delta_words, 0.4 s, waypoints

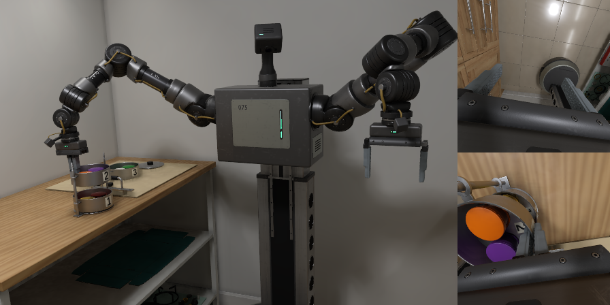R -583 388 1573, 5 100 -2, -93 6 37, 5. L 382 286 1013, 0 100 0, -89 0 45, 110. Base. Camera 1368, -1 21 98, 100 4 0

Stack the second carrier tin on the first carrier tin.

R right 1 down 42 tipaway 0 close 5 L right 0 B500500500
